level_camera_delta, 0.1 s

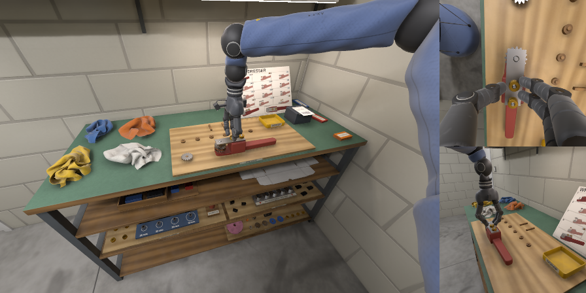R 56 401 623, 0 100 1, -28 -1 96, 22, tips 0 -23 177, 15 21 178, -15 21 178. Camera 511, 0 60 80, 100 0 0

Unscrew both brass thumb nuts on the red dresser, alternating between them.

R500505500500533500490t500506500i500495500m500494500
